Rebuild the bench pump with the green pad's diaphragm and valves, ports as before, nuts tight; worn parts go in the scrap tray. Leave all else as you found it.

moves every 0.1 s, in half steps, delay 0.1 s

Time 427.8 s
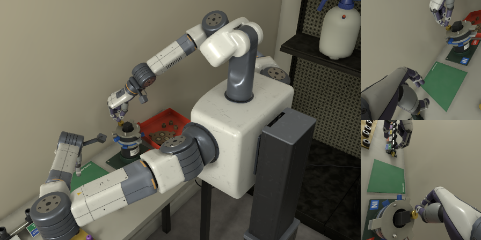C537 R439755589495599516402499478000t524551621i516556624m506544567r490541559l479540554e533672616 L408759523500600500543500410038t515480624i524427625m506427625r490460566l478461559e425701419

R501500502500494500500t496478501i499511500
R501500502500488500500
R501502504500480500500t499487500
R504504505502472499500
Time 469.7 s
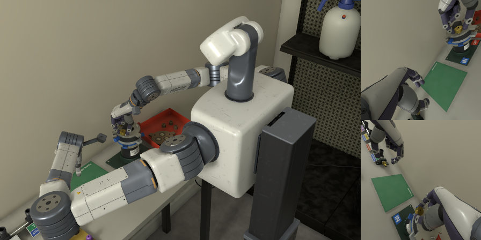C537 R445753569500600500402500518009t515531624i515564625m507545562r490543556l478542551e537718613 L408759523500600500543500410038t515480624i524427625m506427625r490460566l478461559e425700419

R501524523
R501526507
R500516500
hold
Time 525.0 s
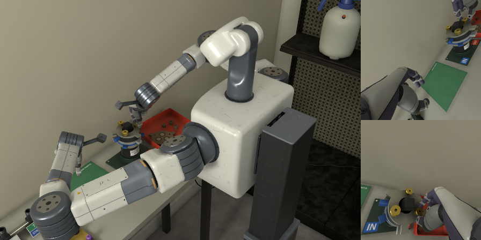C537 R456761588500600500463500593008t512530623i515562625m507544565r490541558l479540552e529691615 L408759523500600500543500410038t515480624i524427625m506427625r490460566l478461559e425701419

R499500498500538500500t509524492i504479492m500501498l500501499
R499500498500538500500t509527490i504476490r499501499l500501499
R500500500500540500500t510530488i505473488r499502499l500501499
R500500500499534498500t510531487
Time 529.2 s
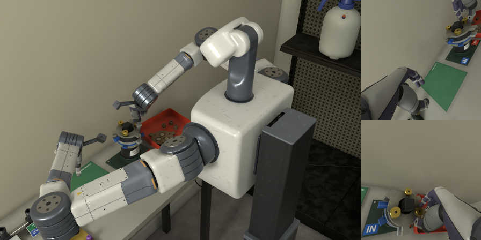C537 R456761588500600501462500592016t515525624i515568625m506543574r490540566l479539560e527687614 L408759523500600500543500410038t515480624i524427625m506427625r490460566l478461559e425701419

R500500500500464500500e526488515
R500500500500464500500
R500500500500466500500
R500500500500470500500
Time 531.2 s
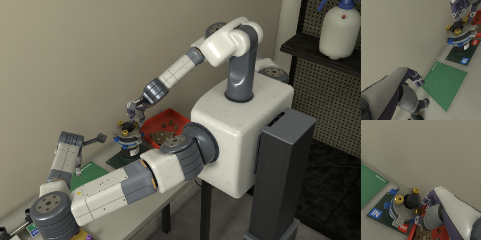C537 R456761588500600500426500567008t515531624i515563625m506543572r490540564l479539558e537685619 L408759523500600500543500410038t515480624i524427625m506427625r490460566l478461559e425701419

R500500500498504501500m500500497r500500497e495492497
R500500500498514501500m500500497l500500498e492494496
R500500500500522500500m500500497r500500497l500500498
R500500500502530499500
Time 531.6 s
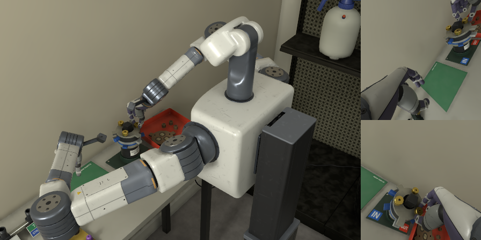C537 R456761588499600500430500572007t514531624i516563624m506543569r490540561l479539555e536684619 L408759523500600500543500410038t515480624i524427625m506427625r490460566l478461559e425700419

R501500502500532500500m500500497r500501497l500501498
R501500502500532500500
R501500502500532500500t508530488m500500497l500501498
R501500502500534500500m500501498r499501498
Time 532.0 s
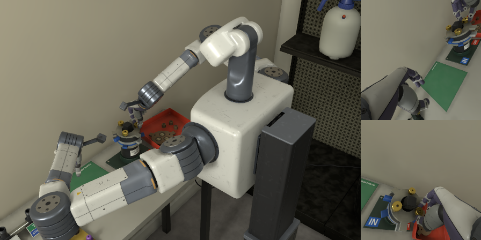C537 R455761588500600500449500586007t510532623i516563624m507543565r491541558l479540553e531686617 L408759523500600500543500410038t515480624i524427625m506427625r490460566l478461559e425701419

R503500500499528498500e477500485
R504500502500520497500t512530487i504473488m500501499r499501499l500501499
R504500502502512499500
R504500502500510500500
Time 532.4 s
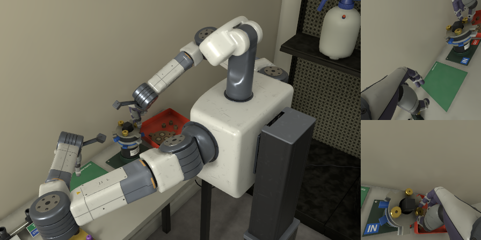C537 R455761588500600500464500593007t509532623i517563624m507545563r490542556l478541551e527687614 L408759523500600500543500410038t515480624i524427625m506427625r490460566l478461559e425700419

R504500502500510500500
R504500502500510500500t514530487r500501499
R501500502500498500500
hold
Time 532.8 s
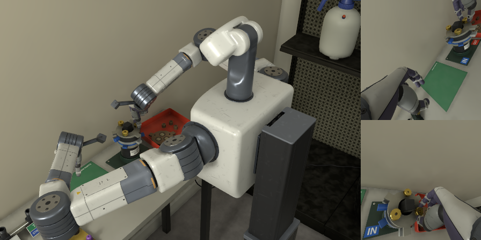C537 R455761588500600500470500595007t510532623i517563624m507545563r490542556l478542551e526688613 L408759523500600500543500410038t515480624i524427625m506427625r490460566l478461559e425700419

hold
hold
Rt514531487i504474489
Rt510522492i502481493
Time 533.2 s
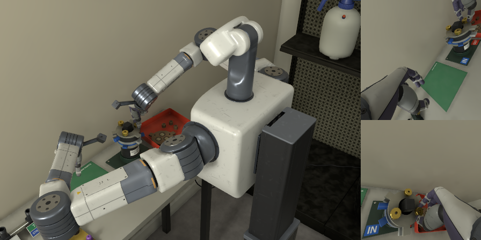C537 R455761588500600500467500594007t510531623i516563624m507545563r490543556l478542551e526688614 L408759523500600500543500410038t515480624i524427625m506427625r490460566l478461559e425700419

Rt503507499i501494499
Rt500499500i501501500
Rt500497500i501503500
Rt501494500i500505500m500500501r500500501
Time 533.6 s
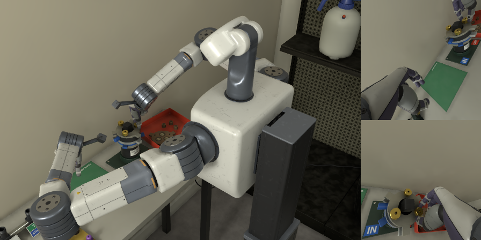C537 R455761588500600500467500594010t510529624i516565625m507545563r490543556l478542551e526687614 L408759523500600500543500410038t515480624i524427625m506427625r490460566l478461559e425700419

Rt503479500i499520501m500499505r500499502l500499501
R499500498t504480500i499520501m500500506r500498506l501498505
Rt503487500i499512500m500500506r500499504l500499504
Rt502496500m500500506r500499506l500500504
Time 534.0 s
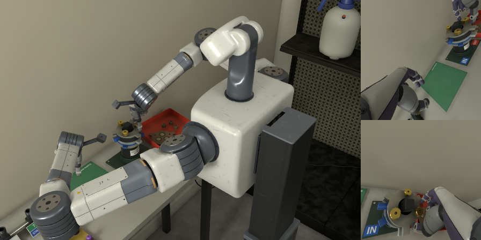C537 R455761588500600500467500595038t513511624i515584626m507544568r490541560l478540554e526688614 L408759523500600500543500410038t515480624i524427625m506427625r490460566l478461559e425700419

Rr500499505l500499504
Rm500499503
Rr500500502l501499503
R500496500r500500501
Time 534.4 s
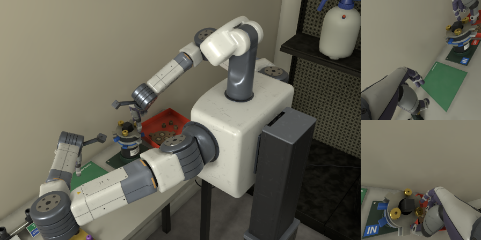C537 R455761588500600500467500595040t515509624i515584625m507543574r490540565l478539558e526688613 L408759523500600500543500410038t515480624i524427625m506427625r490460566l478461559e425700419

R500484500
R500470500
R503464500
R507460502
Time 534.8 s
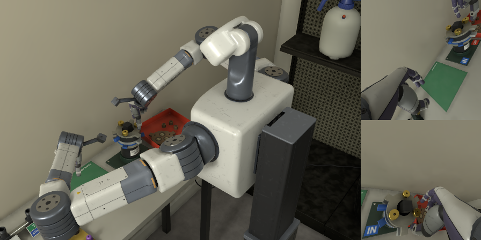C537 R455757588500600500467500595040t515509624i515584625m507543574r490540566l479539560e527686614 L408759523500600500543500410038t515480624i524427625m506427625r490460566l478461559e425700419

R520456504
R535456510e533468517
R554460514e549466524
R567464517
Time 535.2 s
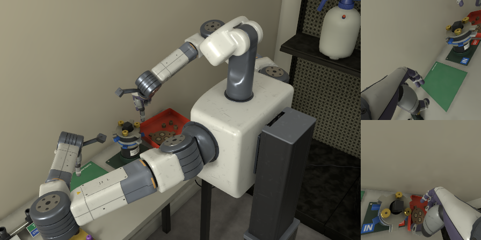C537 R461748590499600500467500595040t515509624i515584625m507543574r490540566l479539560e531681616 L408759523500600500543500410038t515480624i524427625m506427625r490460566l478461559e425700419

R564472517
R554478514
R540486510
R526492506
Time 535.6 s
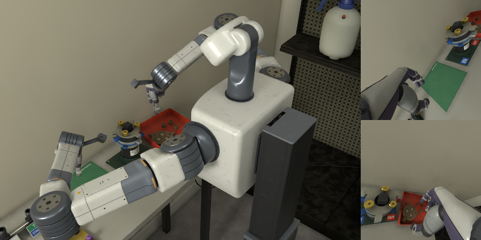C537 R474742593499600500467500595040t515509624i515584625m507543574r490540566l479539560e543677621 L408759523500600500543500410038t515480624i524427625m506427625r490460566l478461559e425700419

R511496504
hold
hold
hold
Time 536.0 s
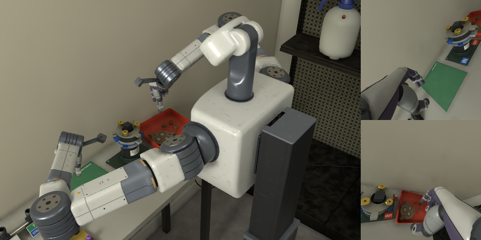C537 R476741594500600500467500595040t515509624i515584625m507543574r490540566l479539560e547676623 L408759523500600500543500410038t515480624i524427625m506427625r490460566l478461559e425700419

hold
hold
hold
hold
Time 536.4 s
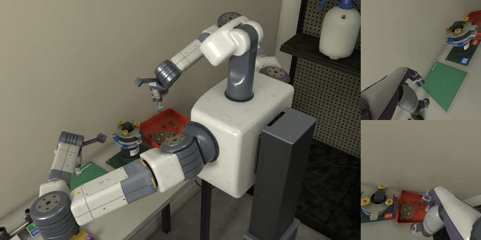C537 R476741594500600500467500595040t515509624i515584625m507543574r490540566l479539560e547676623 L408759523500600500543500410038t515480624i524427625m506427625r490460566l478461559e425700419

hold
hold
hold
hold
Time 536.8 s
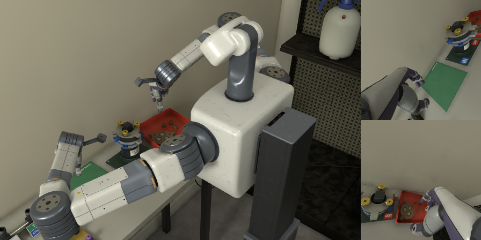C537 R476741594500600500467500595040t515509624i515584625m507543574r490540566l479539560e547676623 L408759523500600500543500410038t515480624i524427625m506427625r490460566l478461559e425700419

done
